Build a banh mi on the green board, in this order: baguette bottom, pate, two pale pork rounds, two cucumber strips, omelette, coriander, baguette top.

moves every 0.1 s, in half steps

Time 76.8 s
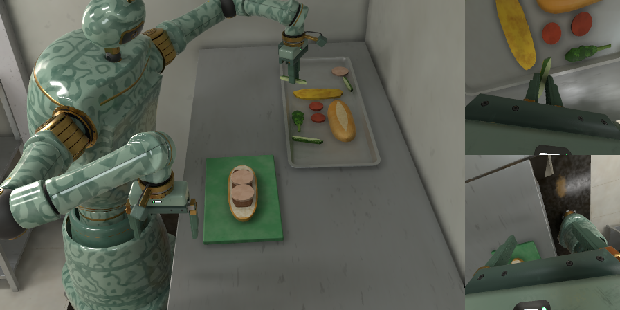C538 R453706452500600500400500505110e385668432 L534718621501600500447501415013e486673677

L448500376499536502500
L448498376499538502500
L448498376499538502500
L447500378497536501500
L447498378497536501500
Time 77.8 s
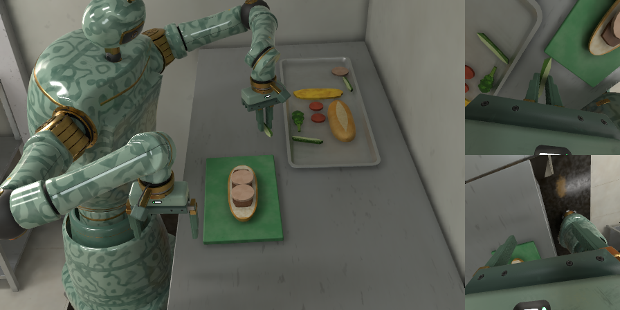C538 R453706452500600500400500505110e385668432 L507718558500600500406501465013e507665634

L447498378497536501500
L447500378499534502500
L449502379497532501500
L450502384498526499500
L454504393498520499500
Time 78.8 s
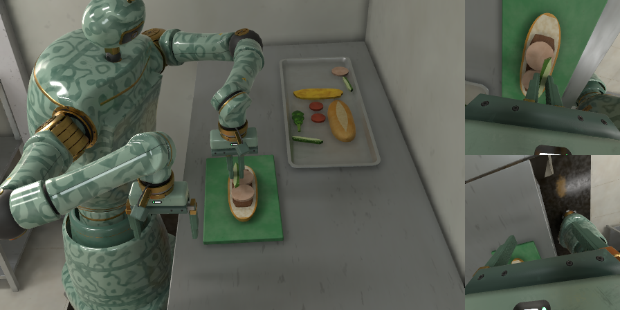C538 R453706452500600500400500505110e385668432 L488720512500600500400500497013e499667585

L497500493
hold
hold
L497512501
L497522501501502498500
L499526502
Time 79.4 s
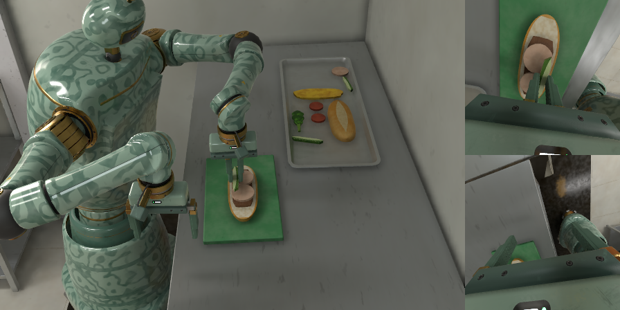C538 R453706452500600500400500505110e385668432 L488722512500600500400500498013e499668584

L499520502
L499512502
L500506500500500500508
hold
hold
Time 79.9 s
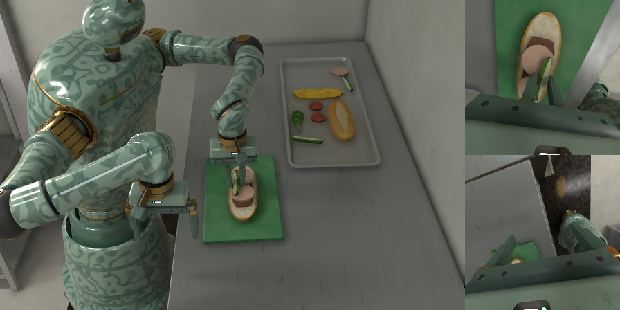C538 R453706452500600500400500505110e385668432 L488726512500600500400500498021e499670584

L499498502
hold
hold
hold
L501480503
L507462509
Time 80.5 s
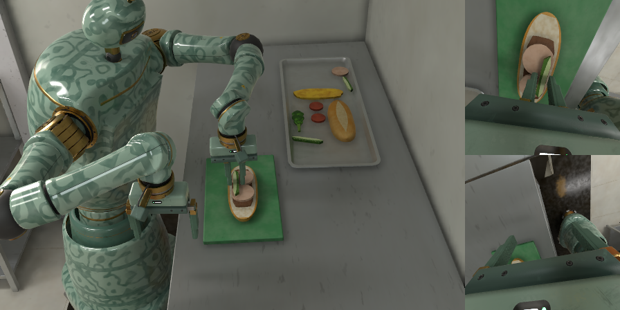C538 R453706452500600500400500505110e385668432 L488723512500600500400500498021e499669584

L526458530500494500500
L549468555500486500516
L568482573500470500500
L576492583500452500500
L576500583502440501500
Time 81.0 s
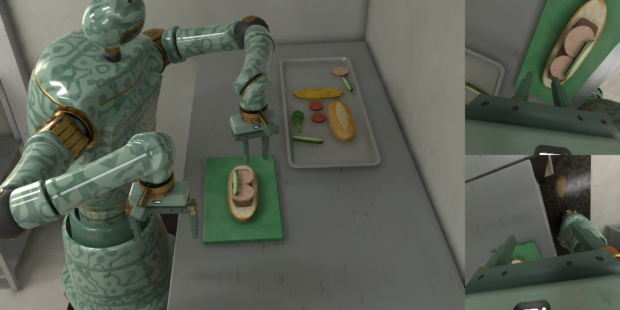C538 R453706452500600500400500505110e385668432 L503718528500600500404500472037e504664599

L575504582502438501500
L571506580500438500500
L573508581500436500500
L574508579500436500500
L574510579500438500500
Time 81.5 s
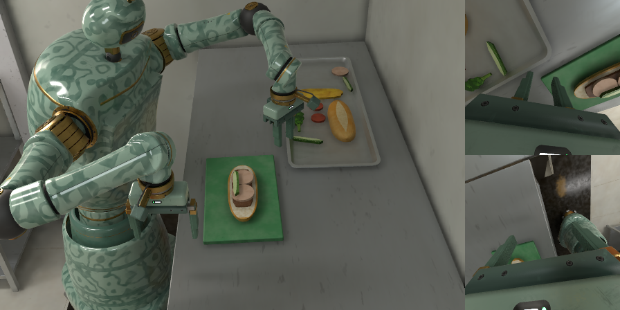C538 R453706452500600500400500505110e385668432 L523720549500600500435500424037e507662619

L572514578500438500500
L571518580500440500500
L566528572500452500500
L556536562500468500500
L535540539503484499500
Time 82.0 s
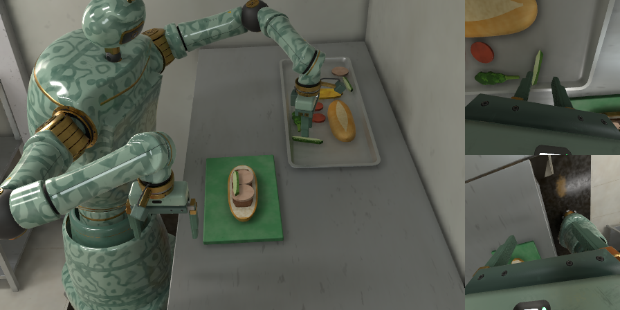C538 R453706452500600500400500505110e385668432 L540727567499600499472499404037e507665632

L517536519
L504522505
hold
L497500501498500499500
L497498501
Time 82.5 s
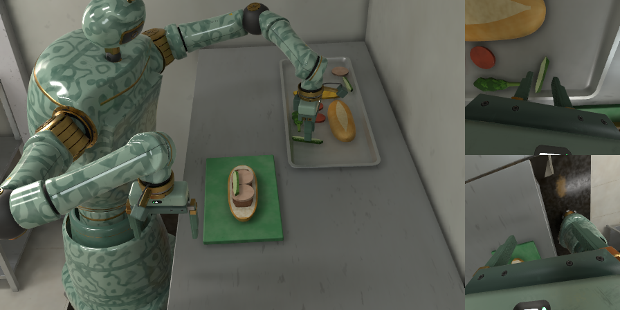C538 R453706452500600500400500505110e385668432 L541731568500600500473500404037e508668633

hold
hold
hold
L498498499
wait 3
L497502501500500500497
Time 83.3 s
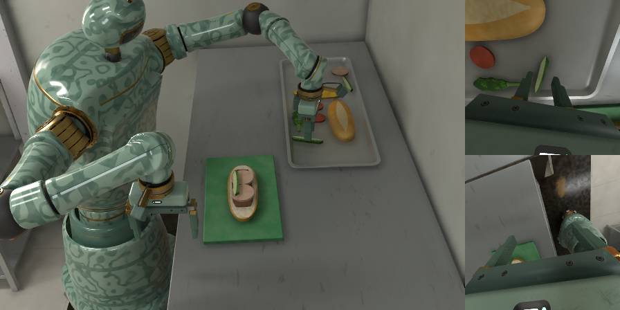C538 R453706452500600500400500505110e385668432 L541731568500600500472500404036e508668633

L497504501
L496506502500502500497
L495508504
L495508504500502500497
L495508504500502500500
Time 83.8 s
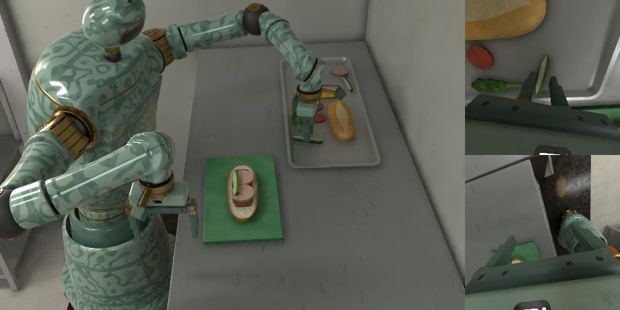C538 R453706452500600500400500505110e385668432 L540733569500600500471500404028e508669634

L496508502500502500497
L497508501
L499508502
L499508502
L499506502
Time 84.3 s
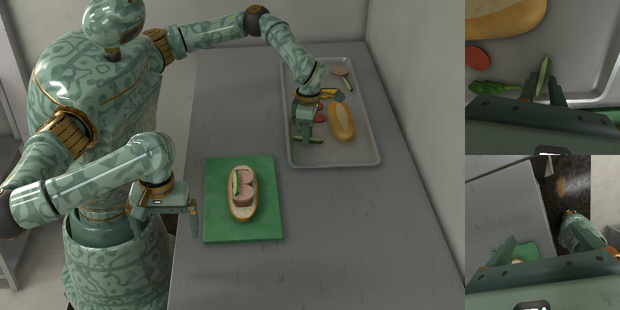C538 R453706452500600500400500505110e385668432 L540736569500600500471500404025e508670634

L498506499
L498506499
L500506500
L499506502
L499506502
L499498502
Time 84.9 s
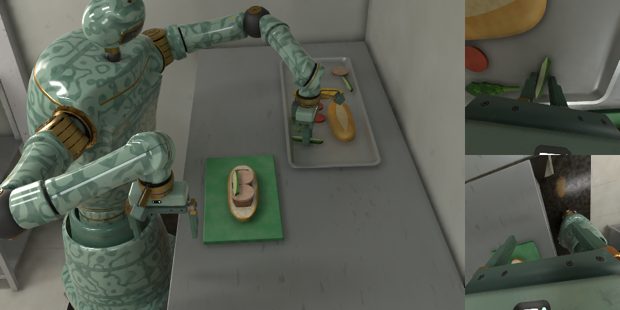C538 R453706452500600500400500505110e385668432 L540737569500600500471500404025e508671634

hold
hold
hold
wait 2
L500500500500500500497
L500500500500500500496
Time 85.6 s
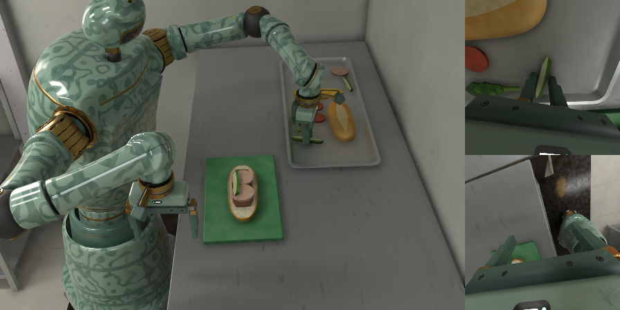C538 R453706452500600500400500505110e385668432 L540737569500600500471500404025e508671634

hold
L497498501500500500497
hold
L499498502500500500497
L500500500
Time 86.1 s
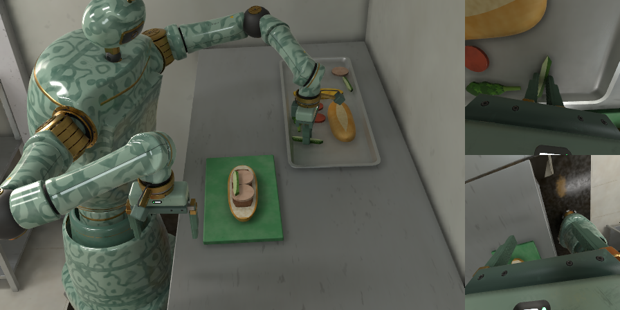C538 R453706452500600500400500505110e385668432 L539737569500600500471500404015e508671634

L500500500500500500497
hold
hold
L500494500
L498486499
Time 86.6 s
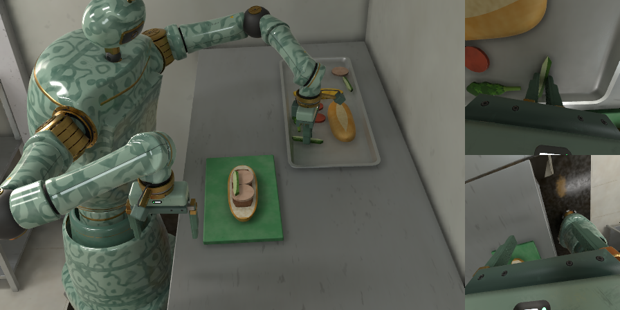C538 R453706452500600500400500505110e385668432 L540736569500600500471500404014e508671634

L498474499
L497464501
L499458502
L499460502
L500470500
